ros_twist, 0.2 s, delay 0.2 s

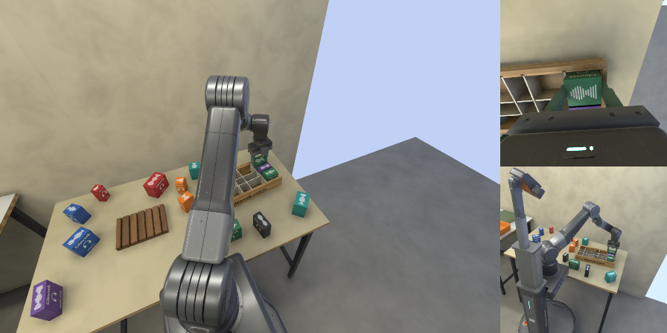R 554 -408 81, 1 0 -100, 9 -100 0, 62. Base. Camera -94 -38 769, 64 -32 -70, -44 -90 0

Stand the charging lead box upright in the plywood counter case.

twist: {linear: {x: 0.000, y: 0.000, z: 0.000}, angular: {x: 0.00, y: 0.00, z: 0.00}}
gripper: {position: 0.077}
cmd_vel: {linear: {x: 0.000, y: 0.000}, angular: {z: 0.00}}
